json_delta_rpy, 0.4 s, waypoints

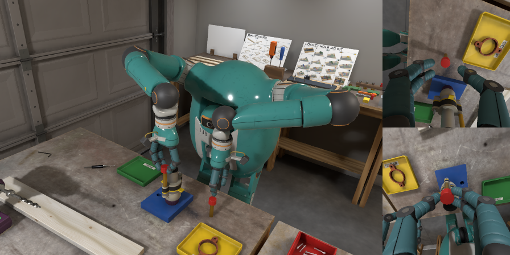R 493 29 187, -1 0 -100, -17 -98 1, 17, tips 0 -18 145, 12 17 146, -12 16 147. L 410 171 130, 0 0 -100, 98 21 0, 41, tips 0 30 145, 12 -29 147, -12 -29 147. Base. Camera 1101 511 721, -75 -48 -45, -56 83 4

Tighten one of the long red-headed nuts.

{"right": {"position": {"x": -1.2, "y": 0.1, "z": -0.6}, "rotation": {"roll": 0.5, "pitch": -0.1, "yaw": 40.2}, "grip": 0.21, "thumb": {"thumb_x": 0.0, "thumb_y": -4.8, "thumb_z": 0.0}, "index": {"index_x": 0.0, "index_y": 5.0, "index_z": 0.1}, "middle": {"middle_x": 0.0, "middle_y": 4.8, "middle_z": 0.0}}, "left": {"position": {"x": 0.2, "y": 0.4, "z": 0.0}, "thumb": {"thumb_x": 0.0, "thumb_y": 0.3, "thumb_z": 0.1}, "index": {"index_x": 0.0, "index_y": 0.4, "index_z": -0.1}, "middle": {"middle_x": 0.0, "middle_y": -0.2, "middle_z": -0.1}}, "base": {"forward": -0.1, "left": -0.1, "turn_left": 0.0}}
